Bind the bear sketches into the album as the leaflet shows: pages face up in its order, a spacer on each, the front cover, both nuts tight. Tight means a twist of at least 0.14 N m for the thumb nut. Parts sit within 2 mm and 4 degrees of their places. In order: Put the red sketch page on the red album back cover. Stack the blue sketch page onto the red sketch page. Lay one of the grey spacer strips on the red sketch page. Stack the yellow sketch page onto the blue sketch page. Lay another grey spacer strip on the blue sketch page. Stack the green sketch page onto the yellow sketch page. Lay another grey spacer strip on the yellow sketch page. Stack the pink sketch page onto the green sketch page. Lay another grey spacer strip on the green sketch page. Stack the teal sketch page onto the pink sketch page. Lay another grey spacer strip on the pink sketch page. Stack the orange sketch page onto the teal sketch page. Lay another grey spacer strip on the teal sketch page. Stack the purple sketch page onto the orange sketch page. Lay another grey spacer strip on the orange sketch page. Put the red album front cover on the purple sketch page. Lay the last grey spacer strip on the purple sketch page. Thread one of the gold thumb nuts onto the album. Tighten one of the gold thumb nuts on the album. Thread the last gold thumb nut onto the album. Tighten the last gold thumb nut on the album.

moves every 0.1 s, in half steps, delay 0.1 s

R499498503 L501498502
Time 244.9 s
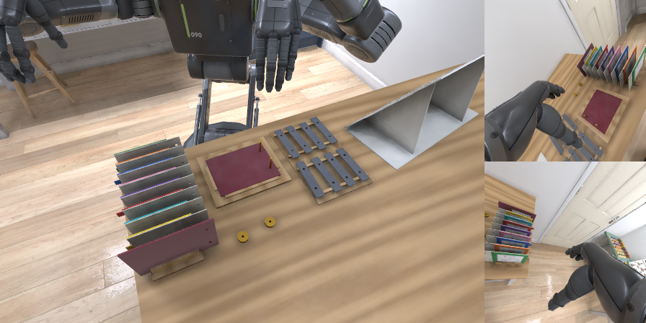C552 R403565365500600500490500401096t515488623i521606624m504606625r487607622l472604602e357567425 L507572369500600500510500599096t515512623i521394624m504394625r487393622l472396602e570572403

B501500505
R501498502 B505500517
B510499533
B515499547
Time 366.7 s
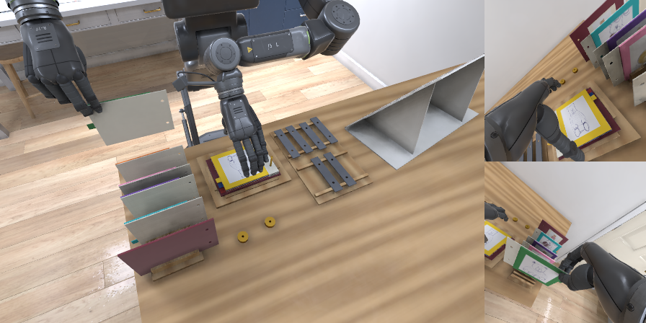C552 R426577346500600500539500408000t515540624i523554625m507554625r490542556l478542551e350541409 L492622355503600497462504592096t515529613i521378613m504377615r487377611l471381590e553575417

Lt500497502i501504504m501502502r500509504l500501501
Lt502492506i502511508m502508506r500541506l501522514
Lt500487508i502512508m502513508r501574481l505558512
Lt500487507i502512507m502513508r502566456l507573483
Lt502492504r499534457l506551455
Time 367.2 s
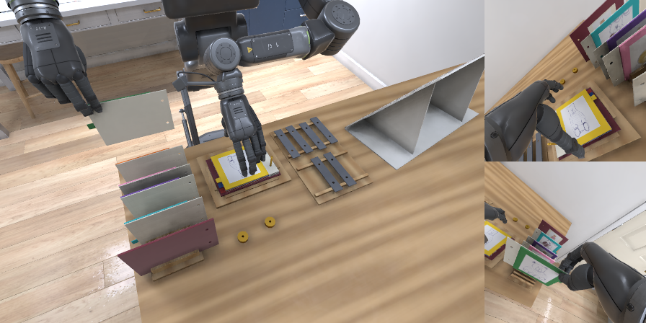C552 R426577346500600500539500408000t515540624i523554625m507554625r490542556l478542551e350541409 L492622355503600497462504592096t516519620i523389621m506388622r491442604l475426606e553575417

Lt500496502r501508475l502519462
Ll500501484
Lr501500496l501500496
Ll501500498e500484493
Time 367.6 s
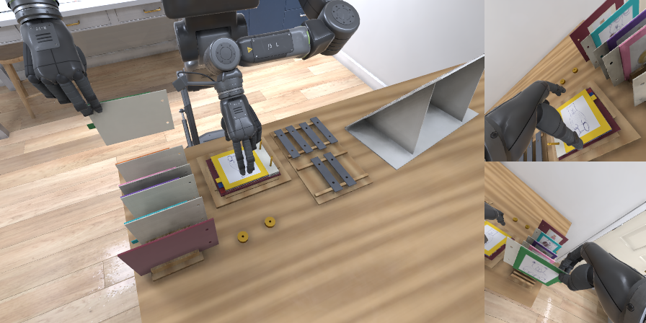C552 R426577346500600500539500408000t515540624i523554625m507554625r490542556l478542551e350541409 L492622355503600497462504592096t516513623i524394624m507393625r490460568l478461562e553575417

Le503458482
L501498502r500500499l500500499e504438476
Ll500500499e501432476
Ri498488495r500501500 Le495430477
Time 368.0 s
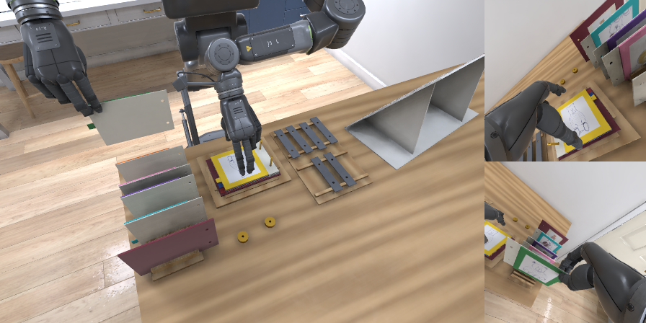C552 R426577346500600500539500408000t515540624i523554625m507554625r490542556l478542551e350541409 L492622355503600496462504592096t515512623i524394624m507393625r490460566l479461560e553564412

Le492432479
Le490444485
hold
hold
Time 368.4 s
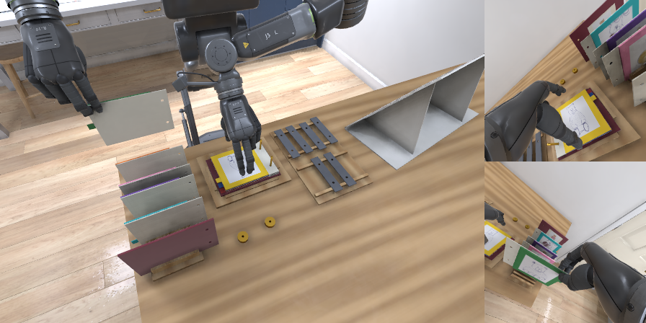C552 R426577346500600500539500408000t515540624i524554625m507554625r490543556l478542551e350541409 L492622355503600496462504592096t515512623i524394624m507393625r490460566l479461560e552553409

L502498503
hold
hold
R506498501509504499500 L522498501500494500500t500494501i500505501m500506500
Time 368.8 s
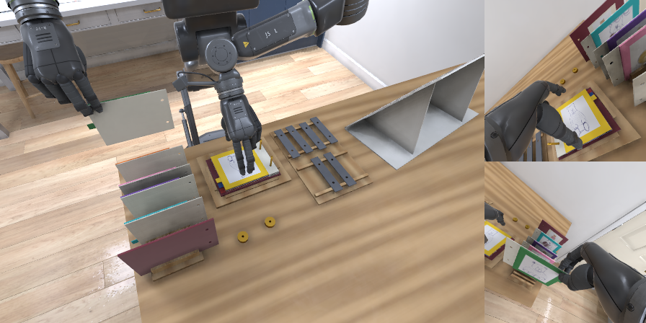C552 R426577346500600500539500408000t515540624i524554625m507554625r490543556l478542551e350542409 L492622355503600497462504592096t515512623i524394624m507393625r490460566l479461560e552553410

R508498497516510499500 L547496499500486500500t500489501i500511501m500512500
R511498495522514498500 L573496497500478500500t500486501i500512500m500512500e535494514
R514498496528518499500 L589494496501472502500i500511500m500512500e542492518
R513498494532522499500 L603494495501466502500i500512500m500512500e547496522
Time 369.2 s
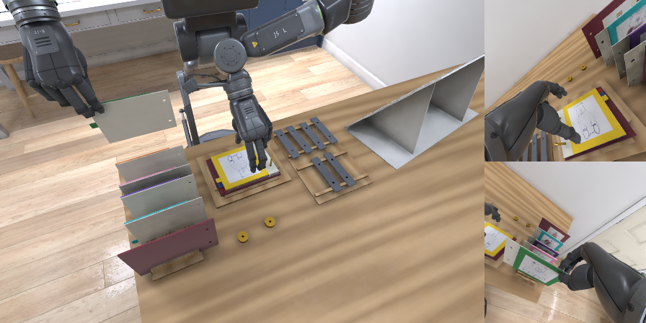C552 R428577346502599513532511406000t515540624i524554625m507554625r490543556l478542551e354541403 L503622354503600497451504587079t515500624i524407625m507406625r490460566l479461560e560552413

R515498493534524498500 L612494494498464501500i500512500m500512500e548494524
R513500494537524498500 L614494494500464500500t500496499i500511500m500512500
R513502494537524498500 L614492494500464500500t500490500i500512500m500512500
R515506493537524498500 L614492497500460500500t500489500i500510500m500511500
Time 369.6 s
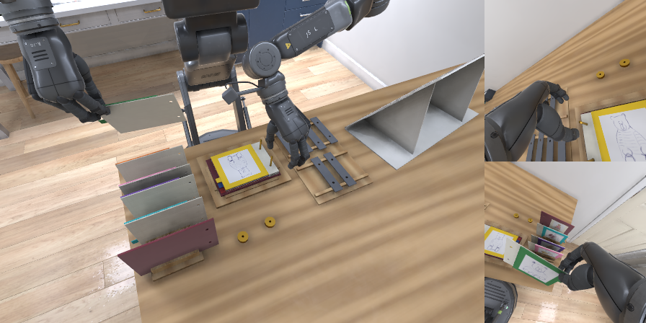C552 R431577345508592537516536408000t515540624i524554625m507554625r490543556l478542551e361541395 L527621352503600498430503572057t515494625i524422626m507422625r490460566l479461560e570551418

R516510495535524499500 L608494499501458502500t500490500i500506500m500505500e530496521
R514514496537524498500 L589496499500454500500t500490500i500503500m500504500e514496510
R513516494536524497500 L565496502500450500500t499500500m500501500e496502498
R511520495534524498500 L542498507500450500500t500496499i500503499m500504499r500500499l500500499
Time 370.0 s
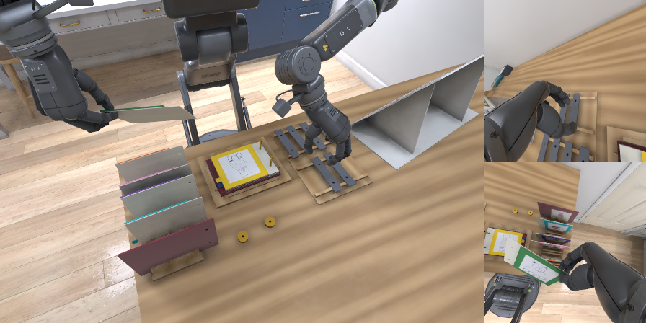C552 R434580344518579559501559419000t515540624i524554625m507554625r490543556l478542551e369542388 L547620352502600499411502546036t515481625i524431626m507430625r490460566l479461560e574551421

R511522495535524499500 L533498508499450498500i499500500m500501500r499500500l501500500
R514526496537524498500 L527500509499448498500t500494500i500499500l501500500
R514528496536524497500 L524500508500448500500t500498500i500501500m499500500
R512530497536524497500 L522500510500448500500t500494499i500503499m500503499r500500498l500500498
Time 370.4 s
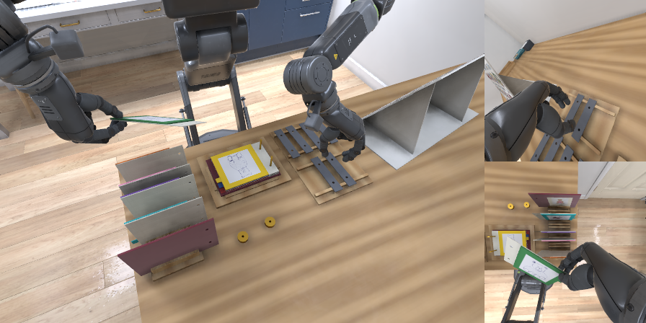C552 R437585343531561573490579439000t515540624i524554626m507554625r490543556l478542551e375545384 L554620353502600500400503509031t515477624i524431625m507432625r490460566l479461560e570554419

R512530497534524498500 L522500510500450500500t500499500i500501500m500499500r501500500l499500500e476506484
R512528500529520498500 L522504510500452500500t500499500i500498500l500500501
R510522501525516499500 L521508508500454500500r500500501
R507514500521514499500 L514524508500468500500l501500500
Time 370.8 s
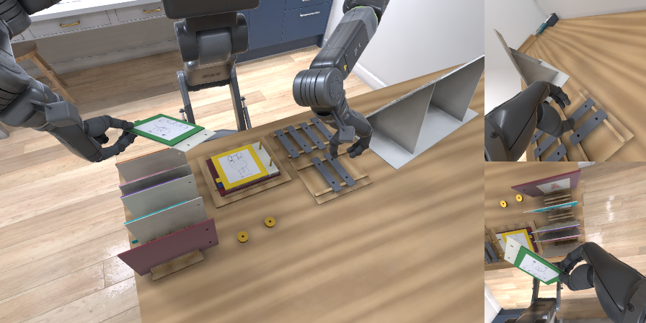C552 R440591342545542579483591462000t515540624i524554626m507554625r490543556l478542551e381550381 L559621354502600501404502472029t515475624i524432625m506431625r490460566l478461560e565557416

R506510501514510500500 L509534506500482500500
R504506502507504500500 L505526504
hold
hold
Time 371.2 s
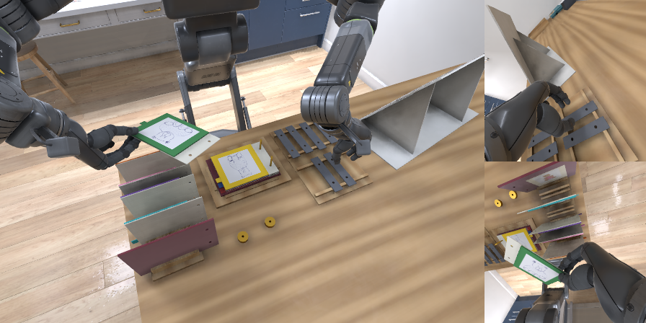C552 R441593342549534580482594471000t515540624i524554626m507554625r490543556l478542551e383551380 L560627355502600501408502461029t515475624i524431625m506431625r490460566l479461560e563560416

hold
L503514505
L505528504
L503532505
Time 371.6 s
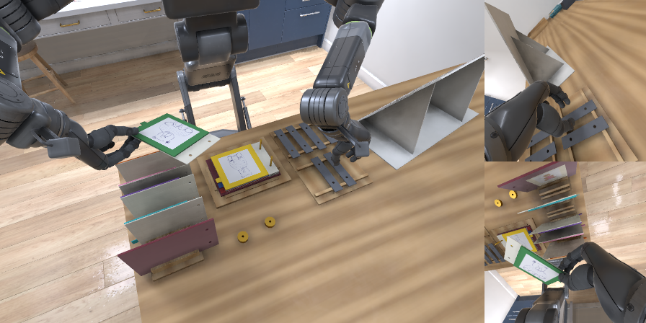C552 R441593342549534580482594471000t515540624i524554626m507554625r490543556l478542551e383551380 L561630355502600501408502461029t515475624i524431625m506431625r490460566l479461560e562562416

L502526503
L502524503
L502520503
L504512502
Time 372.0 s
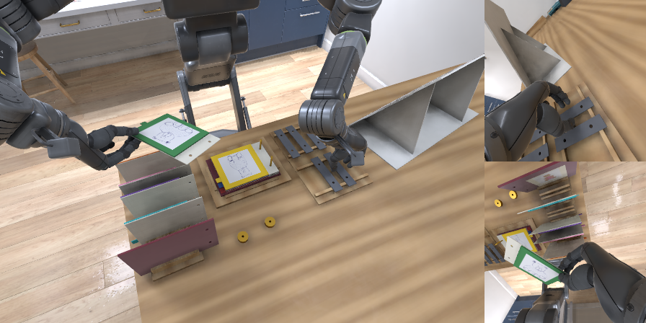C552 R441593342549534580482594471000t515540624i524554626m507554625r490543556l478542551e383551380 L561635355502600501408502461029t515475624i524431625m506431625r490460566l479461560e561565416

L505504504
L505502504
L502504503
hold
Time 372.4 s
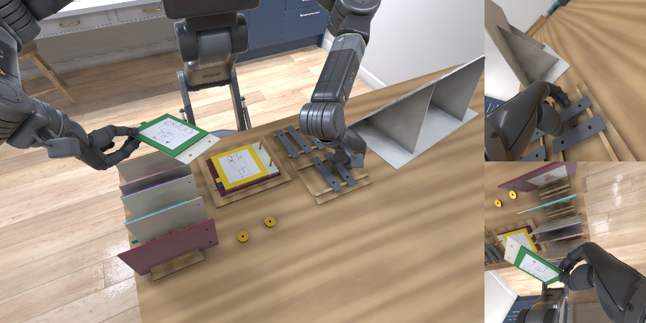C552 R441593342549534580482594471000t515540624i524554626m507554625r490543556l478542551e383551380 L562637355502600501408502461029t515475624i524431625m506431625r490460566l479461560e561565416

L499500503
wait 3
Lt499501501
L502500503
hold
hold
Lt499497500i500501500m500502500
Ri498489496m499488494 Lt500494499i500503500m500504500
Lm500505500
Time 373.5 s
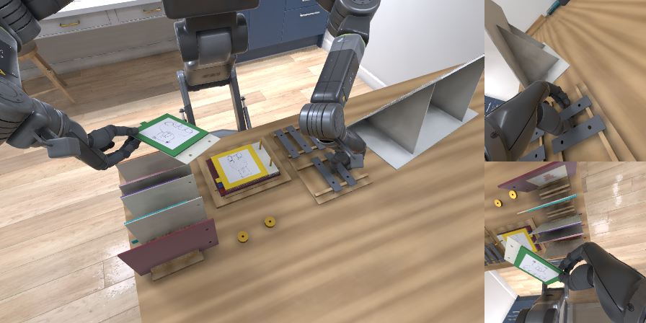C552 R441593342549534580482594471000t515540624i524554626m507554625r490543556l478542551e383551380 L561637355502600501408502461028t515474625i524432625m506432625r490460566l479461560e561565416

Lt500495499i500503500m500505500
Rm497487493 Lt500501500i500503500m500500501
Li500504500m500499500
Lt500499500i500499500m500502499
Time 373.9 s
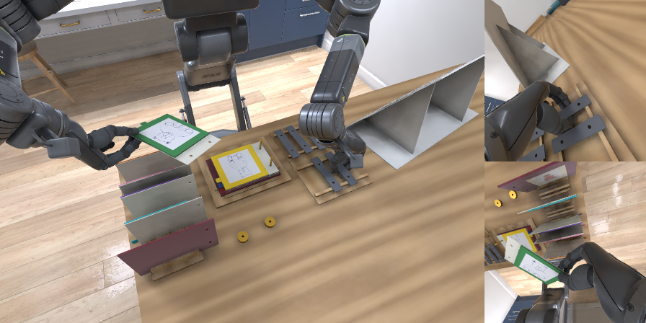C552 R441593342549534580482594471000t516540624i525554626m507554625r490543556l478542551e383551380 L561637355502600501408502461022t515472624i524435625m506435626r490460566l479461560e561565416

Rm499489494 Lt500493498i500501499m500505498r500500499l500500499
Lt501488497i499503499m500507498r500500497l500500497
Lt501487497i499505499l501500497
Lr500500497
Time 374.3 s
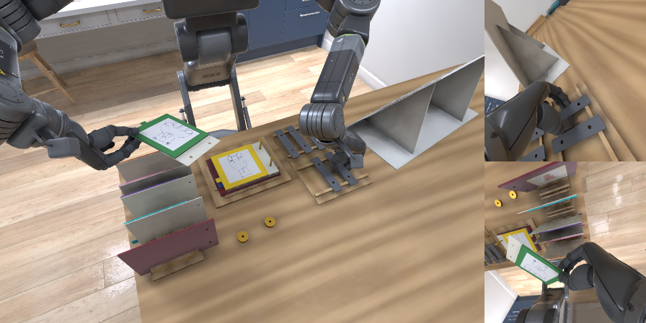C552 R441593342549534580482594471000t516540624i525554626m507554624r490543556l478542551e383551380 L561637355502600501408502461020t515471624i523435625m507436625r490460564l479461558e561565416

Ll502502499
Lr500500498
hold
L501500502l501501501
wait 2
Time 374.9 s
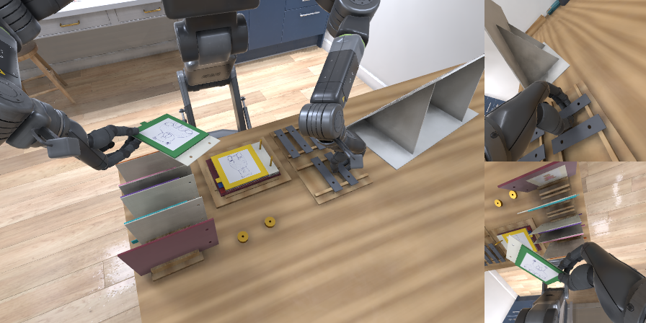C552 R441593342549534580482594471000t516540624i525554626m507554624r490543556l478542551e383551380 L561637355502600501408502461020t515470624i523435625m507436625r490460561l480463557e561565416

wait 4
L502476503
L501450502e513470499
L498428501499510498500e524456501
L494426501500522500500
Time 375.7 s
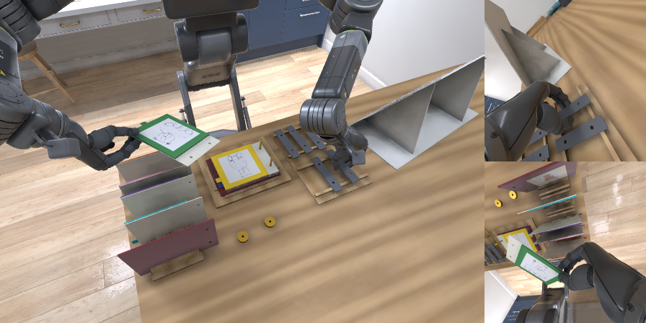C552 R441593342549534580482594471000t516540624i525554626m507554624r490543556l478542551e383551380 L561630355502600501408502462020t515470624i523435625m507436625r490460561l480463557e564560416

L487446499500538500500
L483472496500552500500
L481490496500560500500
L481494496500560500500
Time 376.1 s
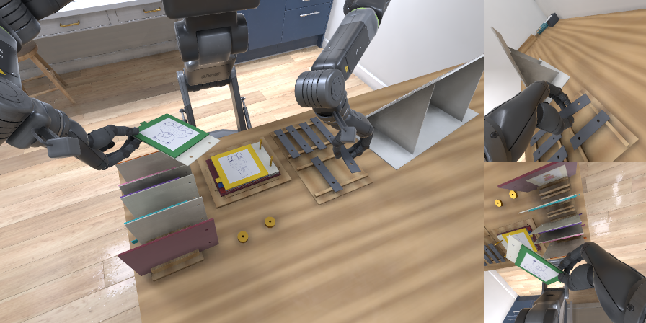C552 R441593342549534580482594471000t516540624i525554626m507554624r490543556l478542551e383551380 L558621354503600500400503492020t515470624i523435625m507436625r490460561l480463557e571555419

L479498497501558502500e527482516
L479496497501560502500e528480518
L481496496500560500500e530482521
L481498496500560500500
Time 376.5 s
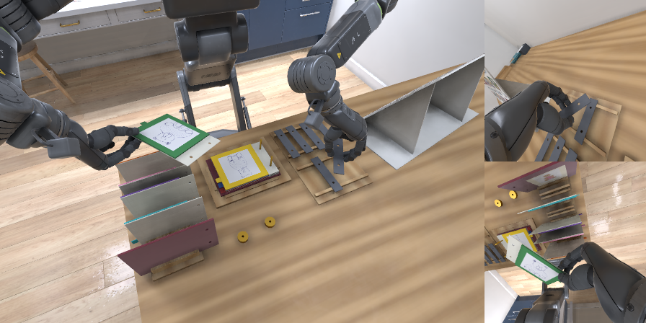C552 R441593342549534580482594471000t516540624i525554626m507554624r490543556l478542551e383551380 L554621353503600500407502536020t515470624i523435625m507436625r490460561l480463557e577551423

L481498496498560501500
L480496498498560501500
L476496503500560500500e528488525
L474498507500558500500e524486523
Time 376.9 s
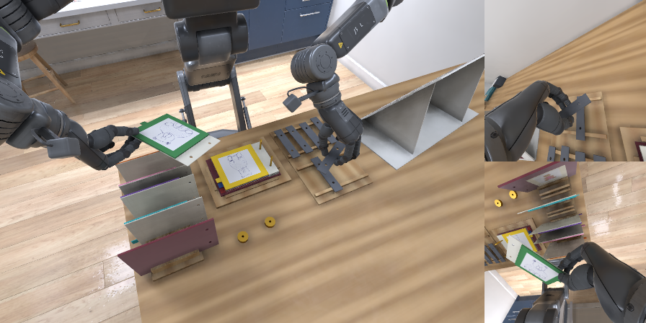C552 R441593342549534580482594471000t516540624i525554626m507554624r490543556l478542551e383551380 L549621352502600498431503573020t515470624i523435625m507436625r490460561l480463557e583549428

L471500511499558503500e525490525
L469498515499558503500e527490528
L468500517500560500500e523492526
L467498518500560500500e518490522
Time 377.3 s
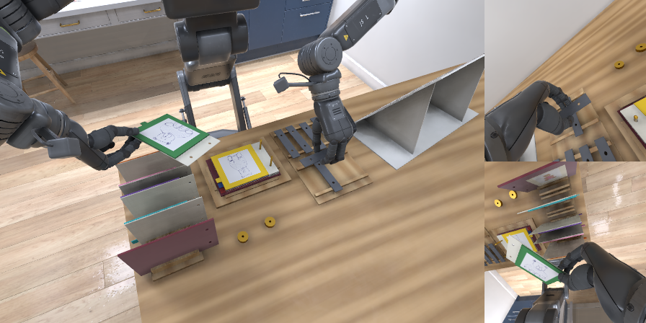C552 R441593342549534580482594471000t516540624i525554626m507554624r490543556l478542551e383551380 L542621354501600498469502595020t515470624i523435625m507436625r490460561l480463557e588547433

L468500520501560502500e517488520
L467500518499560503500e510488513
L467500518498560501500e508482509
L465500520500560500500
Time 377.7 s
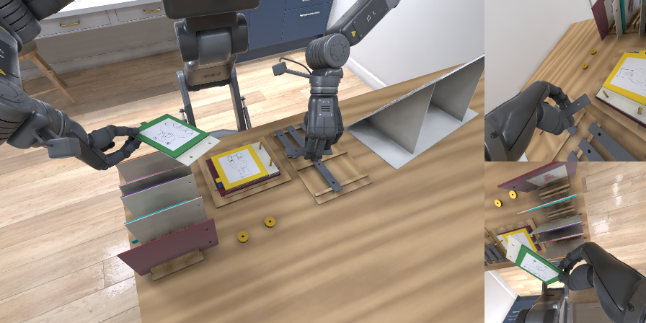C552 R441593342549534580482594471000t516540624i525554626m507554624r490543556l478542551e383551380 L535621358500600498513502599020t515470624i523435625m507436625r490460561l480463557e590544436

L466500521501558502500
L465500520501560502500
L468500517500558500500
L469498515500556500500
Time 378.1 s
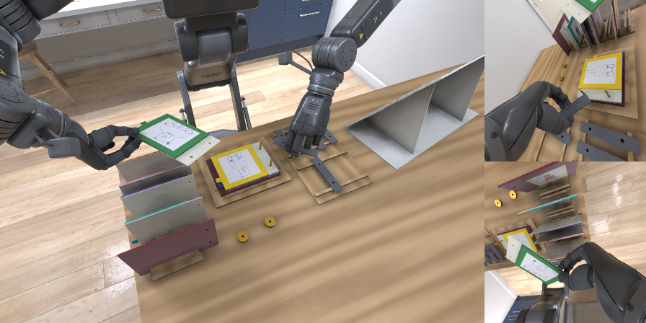C552 R441593342549534580482594471000t516540624i525554626m507554624r490543556l478542551e383551380 L528622362499600499554502584020t515470624i523435625m507436625r490460561l480463557e588538434

L470498516500554500500
L469500519500556500500
L473500517498550501500
L480500513499538503500
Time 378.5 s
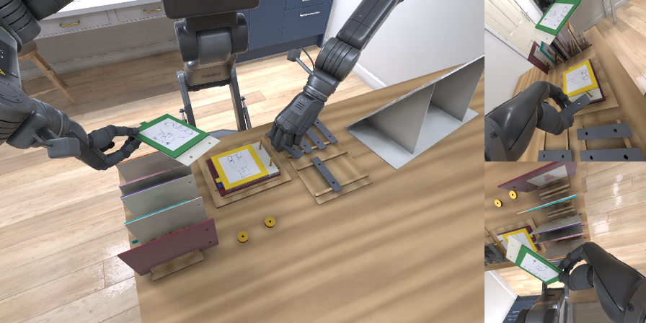C552 R441593342549534580482594471000t516540624i525554626m507554624r490543556l478542551e383551380 L521622364499600499583502556020t515470624i523435625m507436625r490460561l480463557e587544433

L485498510501528502500
L489498509500520500500
L494498506
L498498504500504500500
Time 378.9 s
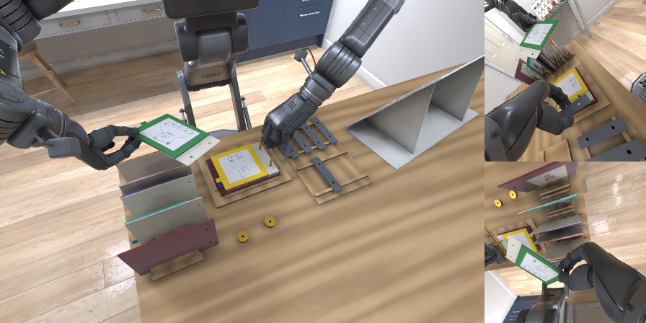C552 R441593342549534580482594471000t516540624i525554626m507554624r490543556l478542551e383551380 L518622366498600499592502540020t515470624i523435625m507436625r490460561l480463557e586548432

hold
hold
hold
hold
L487502499498502501500
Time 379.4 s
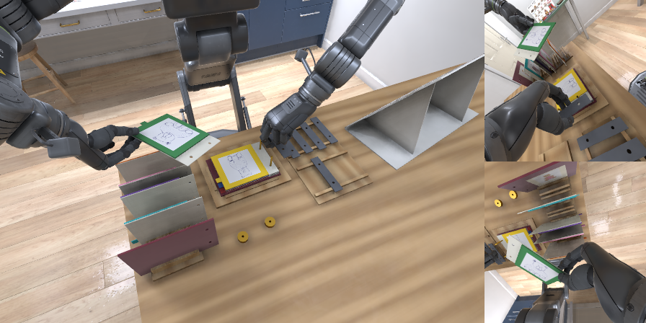C552 R441593342549534580482594471000t516540624i525554626m507554624r490543556l478542551e383551380 L518622366498600499592502539020t515470624i523435625m507436625r490460561l480463557e586548432

Rt502523490i497488495 L474506493498504501500
L470508490499506503500
L473506491498506504500e482508483
L483506496e488504489
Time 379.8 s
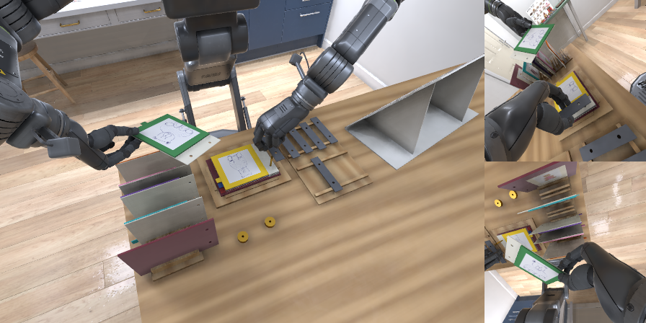C552 R441593342549534580482594471000t516540624i525554626m507554624r490543556l478542551e383551380 L512624364496600499593504535020t515470624i523435625m507436625r490460561l480463557e583551428

L496504500
L502506503
L502504503
hold
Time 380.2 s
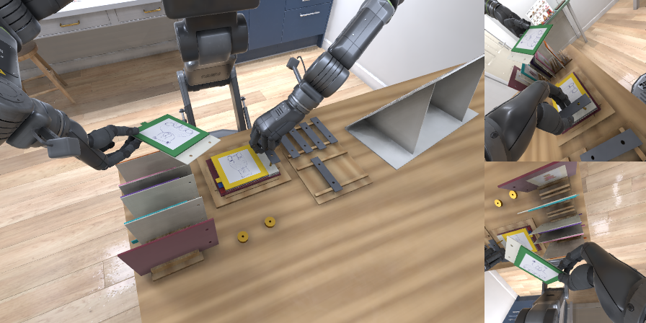C552 R441593342549534580482594471000t516540624i525554626m507554624r490543556l478542551e383551380 L511625364496600498594505535020t515470624i523435625m507436625r490460561l480463557e582551428

L501500502
hold
hold
L501502502
